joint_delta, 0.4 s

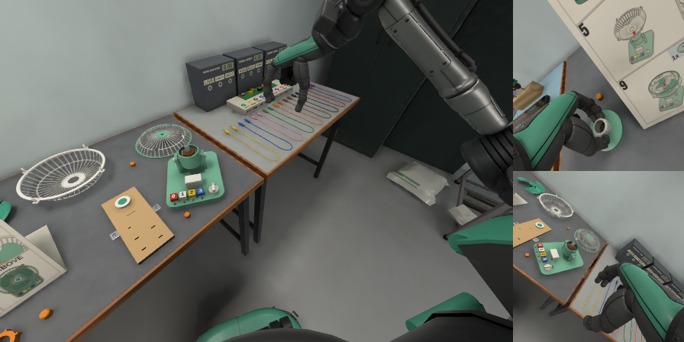R joints 74 60 -42 108 84 -84 7, 500 -221 328, 1 0 -100, 82 58 0, 62, tips 15 8 125, 24 85 126, 7 86 126, -10 40 66, -21 39 59. L joints 121 124 -123 63 100 -40 -30, 158 803 27, 0 0 -100, -81 -59 0, 28, tips 15 -25 125, 24 -68 126, 6 -69 125, -10 -40 66, -21 -40 59. Torso joints 274. Base. Camera 120 -26 529, 65 -23 -72, -30 -95 3

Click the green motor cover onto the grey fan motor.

R500500500500500500500499t500500500i500501500m500500500r500500500l500500500 L500500500500500500500482t502479494i499512497m500509497r500500498l500500499 B500500500
